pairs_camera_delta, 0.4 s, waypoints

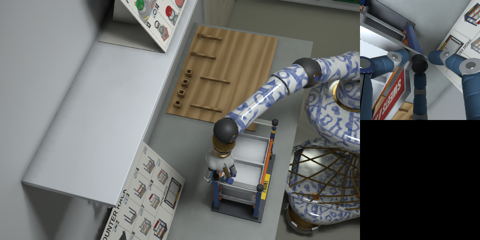R 121 188 1542, -5 62 78, -97 -23 12, 29, tips 0 -24 146, 18 11 147, -19 11 147. Base. Camera 1684, -8 -54 -84

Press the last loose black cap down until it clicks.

position x=+0 y=-6 z=-10 rotation rx=+0.0 ry=-0.2 rz=+0.1 grip=-12 thumb thumb_x=+0 thumb_y=+7 thumb_z=+0 index index_x=-5 index_y=-4 index_z=+0 middle middle_x=+4 middle_y=-3 middle_z=+0 | base forward=+0 left=+0 turn_left=+0.0
